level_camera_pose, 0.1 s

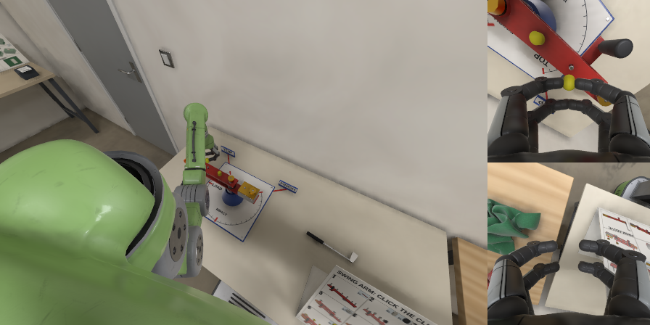R 653 655 -235, 0 100 0, -98 0 21, 28, tips 18 -22 130, 18 22 130, -18 22 130, -18 -22 130. L -171 656 527, 1 100 0, -99 1 -14, 12, tips 18 14 130, 18 -14 130, -18 -5 130, -18 5 130. Base. Camera 851, 0 79 61, 100 0 0
R663664191500600500402500521028t500500500i500500500m500500500r500500500 L457664382501600500401501486012t500500500i500500500m500500500r500500500 B500500500

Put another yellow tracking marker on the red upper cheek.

Ri500501500 L456666383500600500401500487000t500490495i498517490m500517489r500484489
